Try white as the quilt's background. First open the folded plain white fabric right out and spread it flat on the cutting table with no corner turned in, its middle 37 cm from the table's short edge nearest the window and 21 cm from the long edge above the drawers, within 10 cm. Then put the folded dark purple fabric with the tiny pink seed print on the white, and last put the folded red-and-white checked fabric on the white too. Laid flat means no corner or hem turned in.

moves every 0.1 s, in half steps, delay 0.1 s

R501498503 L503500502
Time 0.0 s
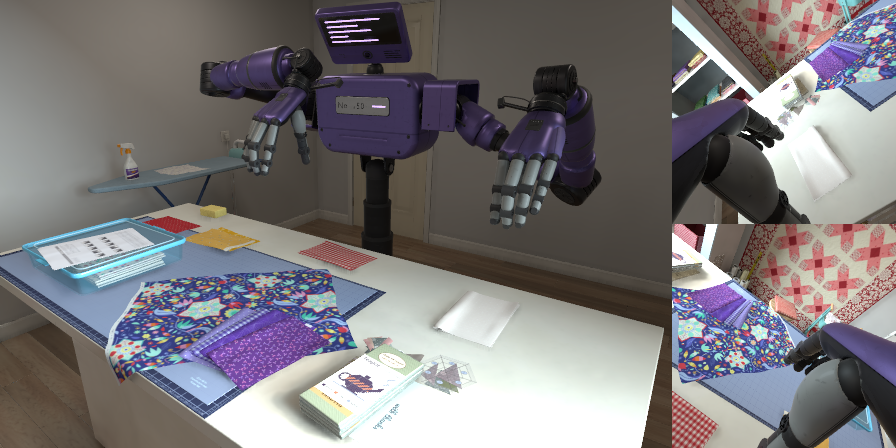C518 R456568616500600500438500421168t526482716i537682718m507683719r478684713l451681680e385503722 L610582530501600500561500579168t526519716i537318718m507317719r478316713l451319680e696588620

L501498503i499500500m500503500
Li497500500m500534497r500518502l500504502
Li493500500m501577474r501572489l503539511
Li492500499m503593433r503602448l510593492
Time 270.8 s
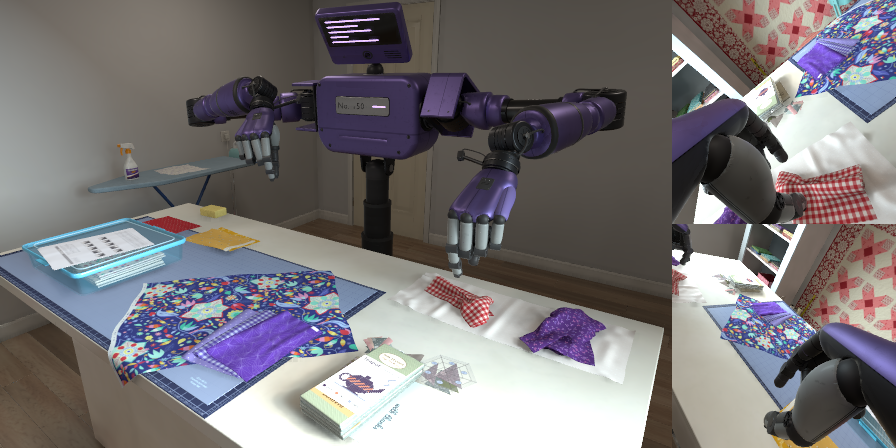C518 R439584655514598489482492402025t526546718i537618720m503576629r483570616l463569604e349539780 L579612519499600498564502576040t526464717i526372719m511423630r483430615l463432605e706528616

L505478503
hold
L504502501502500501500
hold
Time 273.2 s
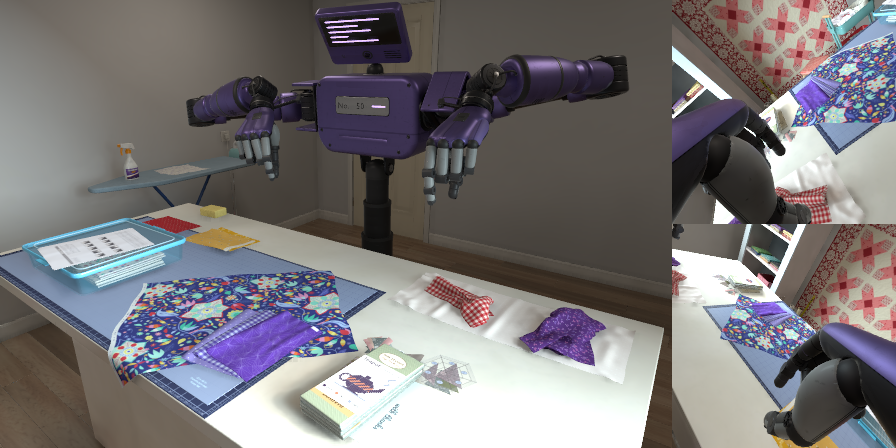C518 R439584655514598489482492402025t526546718i537618720m502576629r482570616l462568604e349539781 L570578553495600492564510577066t526482717i526355719m511423630r483429615l463432605e714507631

hold
hold
hold
hold
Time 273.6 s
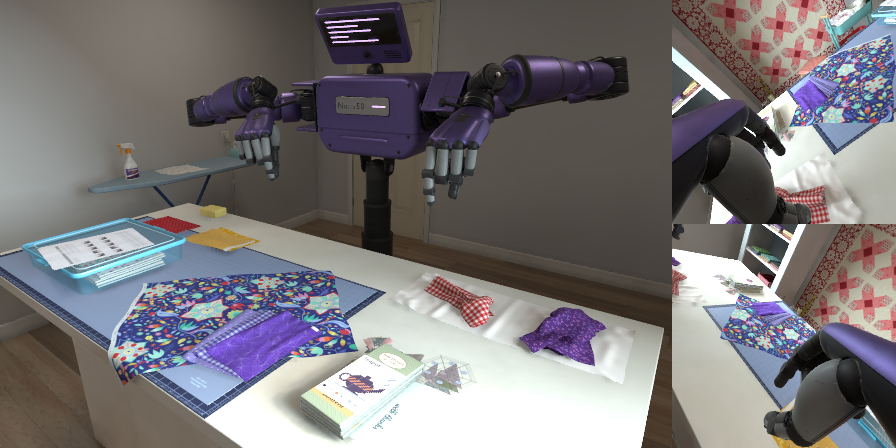C518 R439584655514598489482492402025t526546718i537618720m502576629r482570616l462568604e349539781 L570578553495600493564509576066t526482717i526355719m511423630r483429615l463432605e714507631

hold
hold
hold
hold
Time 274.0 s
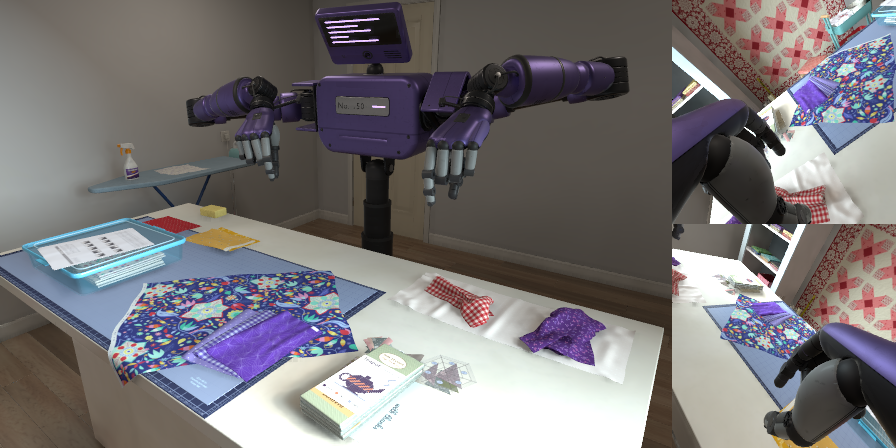C518 R439584655514598489482492402025t526546718i537618720m502576629r482570616l462568604e349539780 L570579553495600493564509576066t526482717i526355719m511423630r483429615l463432605e713508631

hold
hold
hold
hold
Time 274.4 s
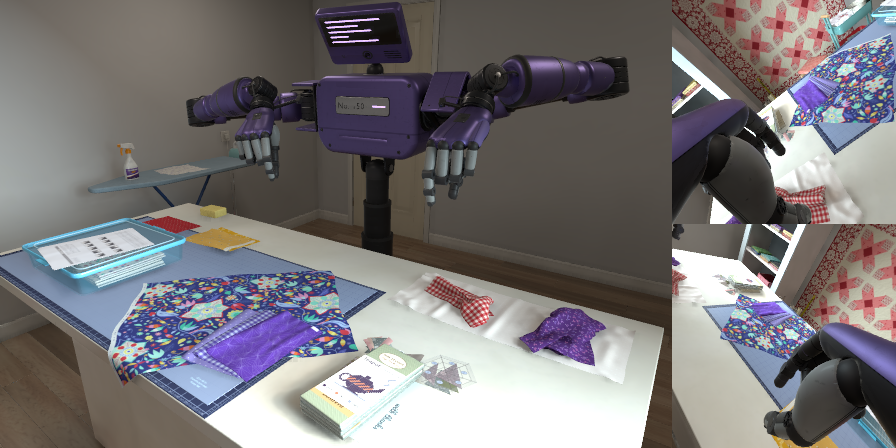C518 R439584655514598489482492402025t526546718i537618720m502576629r482570616l462568604e349539780 L570579553495600493564509576066t526482717i526355719m511423630r483429615l463432605e713508631

hold
hold
hold
hold
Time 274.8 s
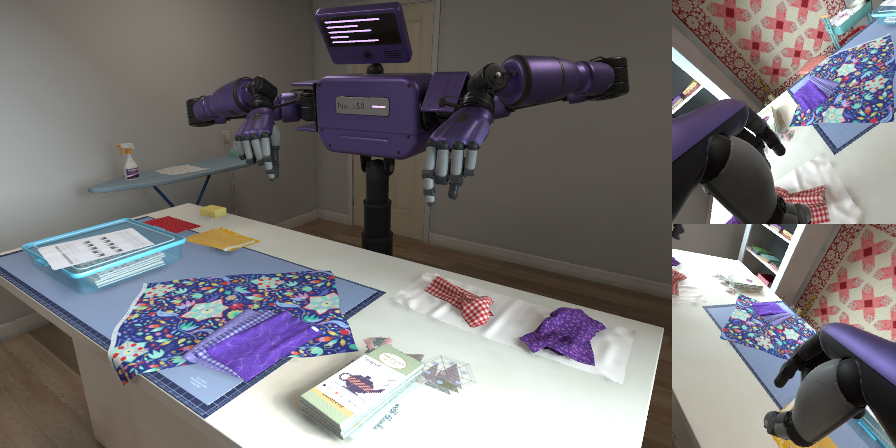C518 R439584655514598489482492402025t526546718i537618720m502576629r482570616l462568604e349539780 L570579553495600493564509576066t526482717i526355719m511423630r483429615l463432605e713508631

done
